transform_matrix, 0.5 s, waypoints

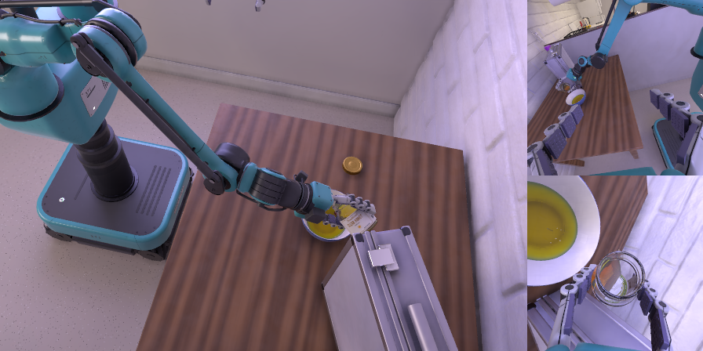R 890 -289 141, 86 16 -48, 45 20 87, 67. L 489 102 362, 3 -90 -43, -100 -1 -5, 116. Camera 697 -763 1005, -5 52 -85, 98 19 7
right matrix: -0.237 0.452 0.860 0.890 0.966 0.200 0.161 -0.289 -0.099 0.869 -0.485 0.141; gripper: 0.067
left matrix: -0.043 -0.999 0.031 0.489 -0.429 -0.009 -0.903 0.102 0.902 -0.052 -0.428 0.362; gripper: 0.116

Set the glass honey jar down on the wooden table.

right matrix: -0.041 0.675 0.737 0.881 0.989 -0.079 0.128 -0.299 0.144 0.734 -0.664 0.145; gripper: 0.058
left matrix: -0.044 -0.999 0.031 0.489 -0.429 -0.009 -0.903 0.102 0.902 -0.053 -0.428 0.362
